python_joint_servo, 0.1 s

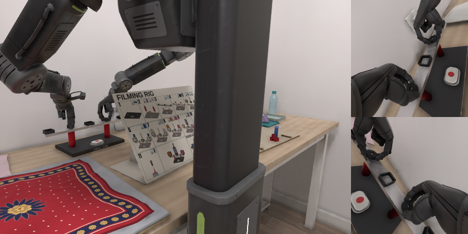R joints 66 28 -103 75 38 -35 60, 591 -96 109, 0 1 -100, 95 33 0, 19, tips 9 23 104, 21 54 105, 4 57 105, -8 34 49, -18 34 44. L joints 43 23 -63 73 39 -46 16, 586 73 110, 0 0 -100, -86 51 0, 18, tips 17 -25 104, 20 -55 105, 4 -55 105, -8 -34 49, -18 -33 44. Torso joints 873. Base. Camera -362 472 356, 66 -72 -22, -74 -67 1
right.servo_j([1.152, 0.484, -1.797, 1.305, 0.659, -0.614, 1.042])
right.gripper.move(0.019)
right.move_thumb(0.009, 0.023, 0.104)
right.move_index(0.021, 0.054, 0.105)
right.move_middle(0.004, 0.057, 0.105)
right.move_ring(-0.008, 0.034, 0.049)
right.move_little(-0.018, 0.034, 0.044)
left.servo_j([0.755, 0.408, -1.096, 1.271, 0.681, -0.795, 0.274])
left.gripper.move(0.018)
left.move_thumb(0.017, -0.025, 0.104)
left.move_index(0.020, -0.055, 0.105)
left.move_middle(0.004, -0.055, 0.105)
left.move_ring(-0.008, -0.034, 0.049)
left.move_little(-0.018, -0.033, 0.044)
torso.move(0.873)
base.move(0.000, 0.000, 0.000)

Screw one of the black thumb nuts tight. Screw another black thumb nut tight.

right.servo_j([1.130, 0.477, -1.763, 1.318, 0.587, -0.694, 1.146])
right.gripper.move(0.004)
right.move_thumb(0.016, 0.048, 0.094)
right.move_index(0.018, 0.044, 0.101)
right.move_middle(0.004, 0.043, 0.099)
right.move_ring(-0.008, 0.034, 0.048)
right.move_little(-0.018, 0.034, 0.043)
left.servo_j([0.778, 0.417, -1.118, 1.248, 0.791, -0.765, 0.137])
left.gripper.move(0.004)
left.move_thumb(0.013, -0.051, 0.093)
left.move_index(0.018, -0.040, 0.100)
left.move_middle(0.004, -0.043, 0.100)
left.move_ring(-0.008, -0.034, 0.048)
left.move_little(-0.018, -0.034, 0.044)
